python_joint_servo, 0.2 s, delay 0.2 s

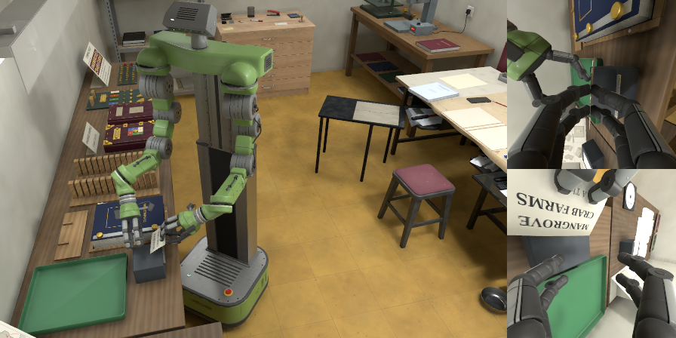R joints -15 -22 60 70 45 -80 -5, 570 23 129, 52 50 -69, 53 45 72, 77, tips 18 -47 147, 18 46 146, -18 47 147, -18 -46 146. L joints 14 -35 50 88 83 -94 -39, 490 94 131, 52 -70 -50, -30 40 -87, 0, tips 18 4 146, 18 -7 146, -18 -7 146, -18 4 146. Torso joints 756. Base. Camera 1285 895 1208, -72 -38 -58, -46 89 -1
right.servo_j([-0.256, -0.383, 1.044, 1.226, 0.789, -1.395, -0.091])
right.gripper.move(0.077)
right.move_thumb(0.018, -0.047, 0.147)
right.move_index(0.018, 0.046, 0.146)
right.move_middle(-0.018, 0.047, 0.147)
right.move_ring(-0.018, -0.046, 0.146)
left.servo_j([0.249, -0.612, 0.877, 1.543, 1.453, -1.634, -0.676])
left.gripper.move(0.000)
left.move_thumb(0.018, 0.004, 0.146)
left.move_index(0.018, -0.007, 0.146)
left.move_middle(-0.018, -0.007, 0.146)
left.move_ring(-0.018, 0.004, 0.146)
torso.move(0.756)
base.move(0.000, 0.000, 0.000)

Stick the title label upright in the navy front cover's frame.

right.servo_j([0.037, -0.334, 1.252, 1.021, 1.148, -2.015, 0.025])
right.gripper.move(0.080)
right.move_thumb(0.018, -0.048, 0.147)
right.move_index(0.018, 0.048, 0.146)
right.move_middle(-0.018, 0.048, 0.147)
right.move_ring(-0.018, -0.047, 0.146)
left.servo_j([-0.013, -0.507, 0.871, 1.463, 1.428, -1.595, -0.653])
left.move_thumb(0.018, -0.004, 0.142)
left.move_index(0.018, 0.008, 0.138)
left.move_middle(-0.018, 0.007, 0.138)
left.move_ring(-0.018, -0.011, 0.139)
